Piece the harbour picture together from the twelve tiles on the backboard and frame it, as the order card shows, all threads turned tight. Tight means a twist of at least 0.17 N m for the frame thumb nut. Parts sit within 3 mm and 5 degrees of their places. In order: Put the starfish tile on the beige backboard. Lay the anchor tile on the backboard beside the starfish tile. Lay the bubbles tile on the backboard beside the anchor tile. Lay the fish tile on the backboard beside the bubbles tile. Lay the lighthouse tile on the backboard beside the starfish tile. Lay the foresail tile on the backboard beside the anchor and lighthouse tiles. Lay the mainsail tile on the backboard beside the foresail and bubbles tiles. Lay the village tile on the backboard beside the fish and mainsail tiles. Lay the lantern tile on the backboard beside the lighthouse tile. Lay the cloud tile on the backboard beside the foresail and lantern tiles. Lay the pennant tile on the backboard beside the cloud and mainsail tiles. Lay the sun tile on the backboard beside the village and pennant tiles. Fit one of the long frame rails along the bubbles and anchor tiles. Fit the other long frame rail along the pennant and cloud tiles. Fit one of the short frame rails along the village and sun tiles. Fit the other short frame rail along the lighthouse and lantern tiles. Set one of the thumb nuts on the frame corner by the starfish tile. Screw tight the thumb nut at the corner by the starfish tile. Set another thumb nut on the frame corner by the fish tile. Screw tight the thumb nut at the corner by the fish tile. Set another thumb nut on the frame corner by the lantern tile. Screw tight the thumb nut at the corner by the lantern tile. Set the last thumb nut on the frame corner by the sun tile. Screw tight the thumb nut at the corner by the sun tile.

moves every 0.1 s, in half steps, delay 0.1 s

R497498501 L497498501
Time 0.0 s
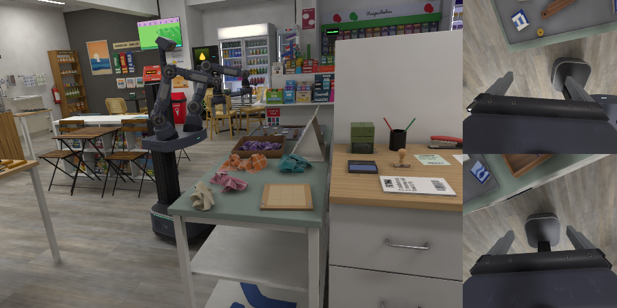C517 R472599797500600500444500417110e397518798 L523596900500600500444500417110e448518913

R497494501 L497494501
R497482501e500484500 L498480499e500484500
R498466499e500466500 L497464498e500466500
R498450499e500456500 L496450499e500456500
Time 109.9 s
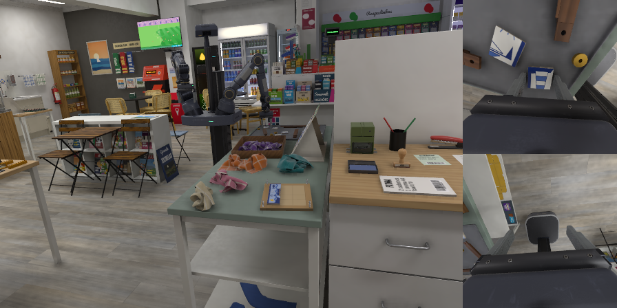C517 R414576828500600500405500531110e394495901 L561648900500600500400500501057e549512893

hold
hold
L499498502500500500486
hold
hold
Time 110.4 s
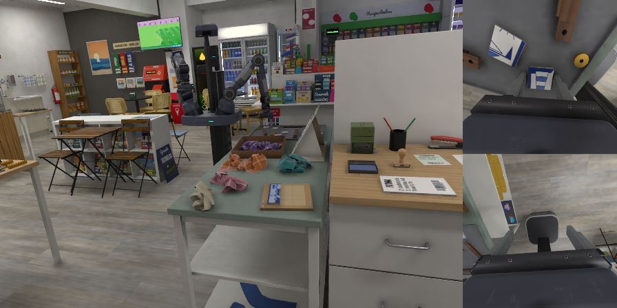C517 R414576828500600500405500531110e394495901 L561648900500600500400500501057e549512893

hold
hold
hold
L499496502
L499490502
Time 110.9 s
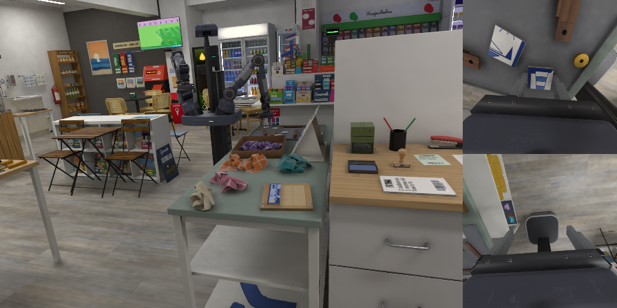C517 R414576828500600500405500531110e394495901 L561648900500600500400500501049e549512893

L497478501
L496462502
L501452498500502500500
L508450491500508500500
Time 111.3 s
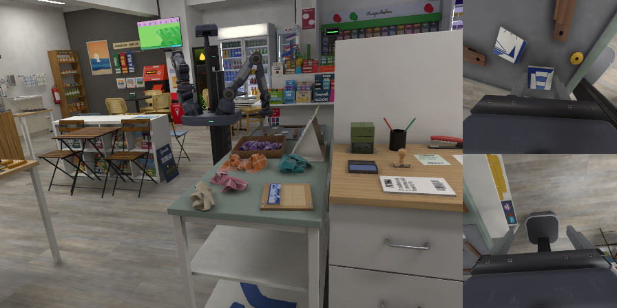C517 R414576828500600500405500531110e394495901 L561641899500600500400500501049e543507890

L522450474500520500500
L538450451499534502500
L554450430499548502500
L566448417500556500500
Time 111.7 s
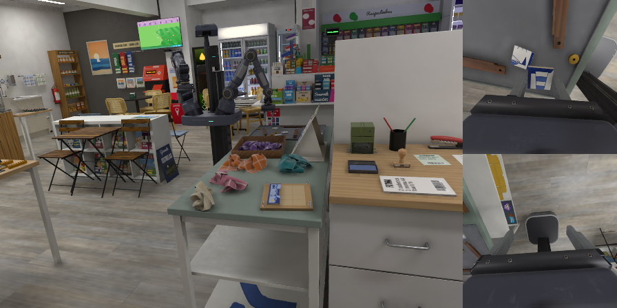C517 R414576828500600500405500531110e394495901 L567632892500600500402499519049e536502888

L572448411498562499500
L572452408498564499500
L565464418498556499500
L556472427498548499500
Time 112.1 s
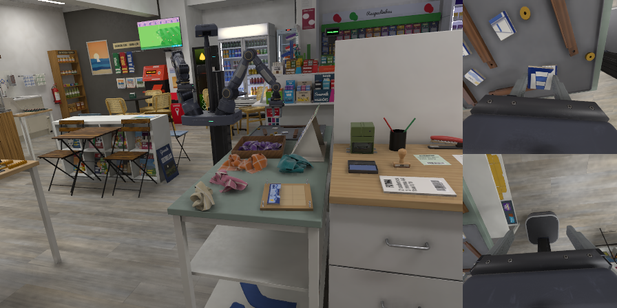C517 R414576828500600500405500531110e394495901 L583621871500600500423500564049e535503884

L539482449498536499500
L522490471500522500500
L509494490
L504496498498502499500
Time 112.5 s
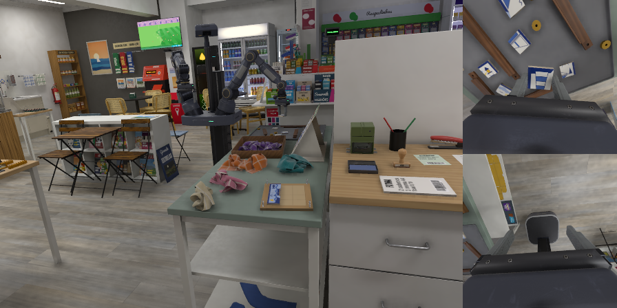C517 R414576828500600500405500531110e394495901 L589619863500600501435499576049e537505882

hold
L498498503
hold
B501500500
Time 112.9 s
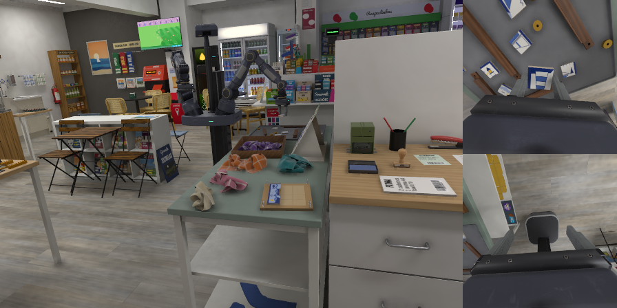C517 R414576828500600500405500531110e394495901 L589619863500600500436500577049e537505882

B504500500
B508501500
B512501500
B517501500
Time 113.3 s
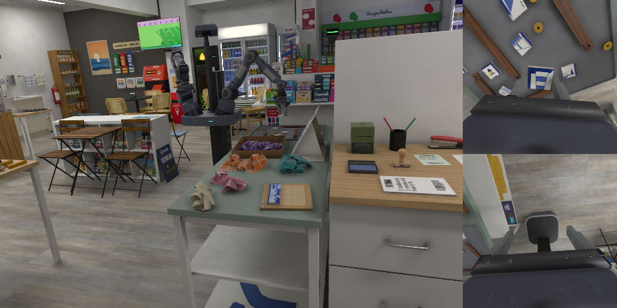C517 R414576826500600500405500531110e394495899 L589619861500600500436500577049e536505881

B522501500
B526502500
B529502500
B533502500
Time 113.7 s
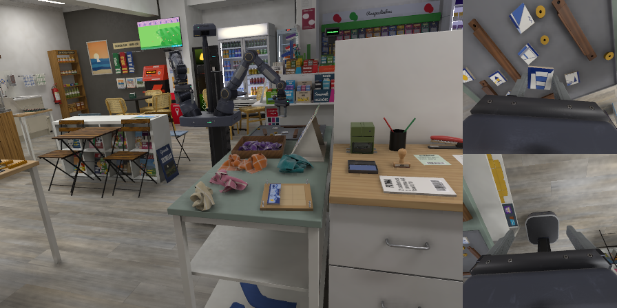C517 R411576815500600500405500531110e391495888 L586619850500600500436500577049e534505869

B537502500
B541503500
B546503500
B549503500
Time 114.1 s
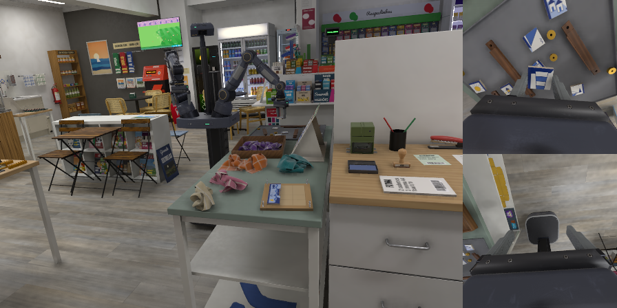C517 R407576799500600500405500531110e386495871 L582619833500600500436500577049e529505853

B552503500
B554504500
B558504500
B561504500
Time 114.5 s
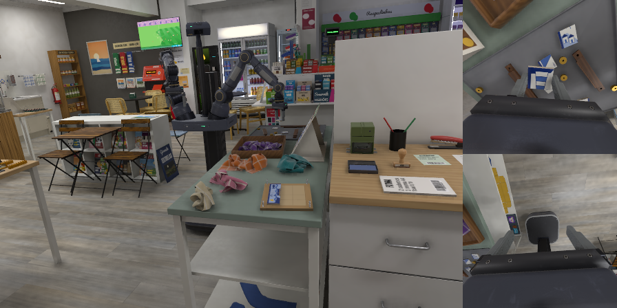C517 R402576780500600500405500531110e382495855 L577619814500600500436500577049e525505837

B562504500
B567504500
B569504500
B569504500
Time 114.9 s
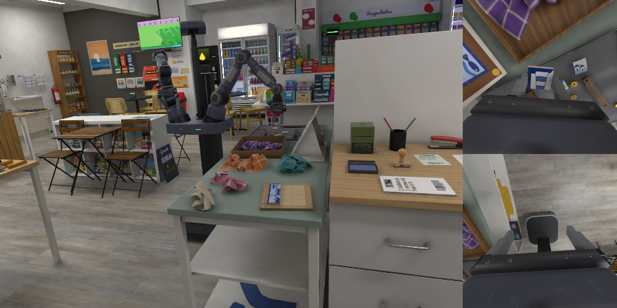C517 R394576749500600500405500531110e374495822 L569619784500600500436500577049e517505804

B572505500
B573505500
B574505500
B576505500
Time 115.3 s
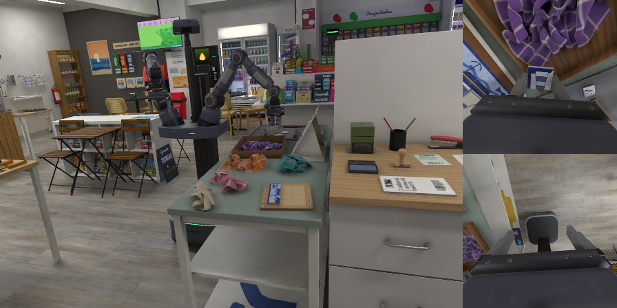C517 R387576723500600500405500531110e368495800 L563619758500600500436500577049e511505781

B576505500
B578505500
B576505500
B577505500
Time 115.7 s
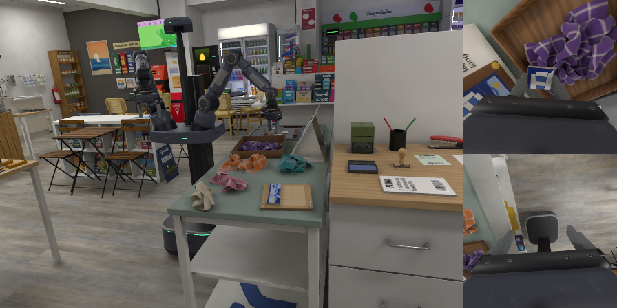C517 R379576691500600500405500531110e360495768 L554619726500600500436500577049e503505749

B578505500
B577504499
B576504499
B576505500
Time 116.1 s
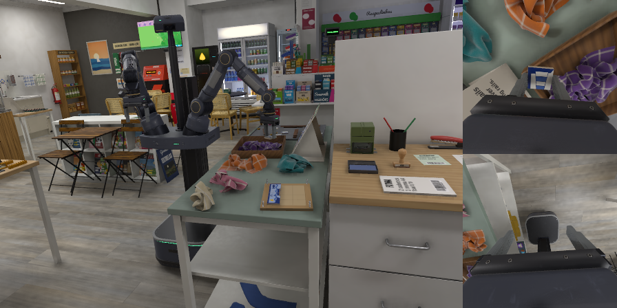C517 R370576656500600500405500531110e350495728 L545619690500600500436500577049e492505709

B573505500
B573505500
B571505500
B572505500
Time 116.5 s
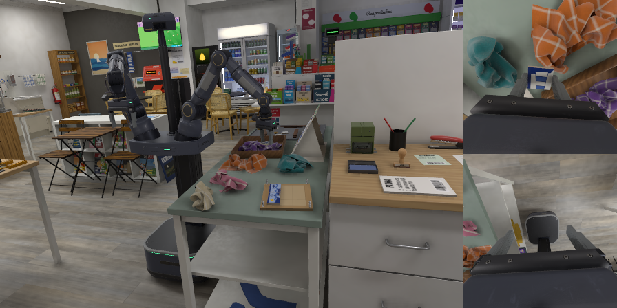C517 R363576629500600500405500531110e344495706 L538619664500600500436500577049e487505687

B568504500
B566504500
B564504500
B561504500
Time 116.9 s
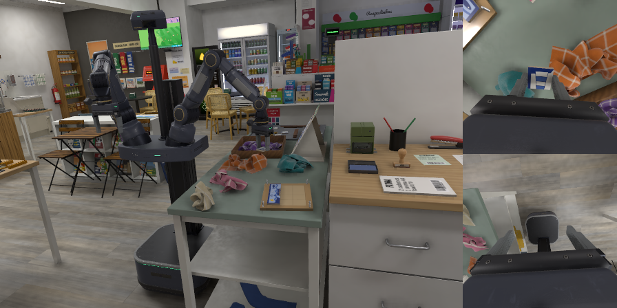C517 R356576601500600500405500531110e337495677 L531619636500600500436500577049e480505659

B557504500
B555504500
B552503500
B549503500
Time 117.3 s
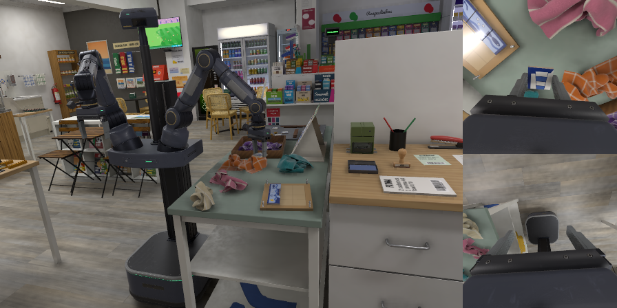C517 R349576575500600500405500531110e329495648 L525619610500600500436500577049e472505629

B545503500
B542503500
B537502500
B533502500
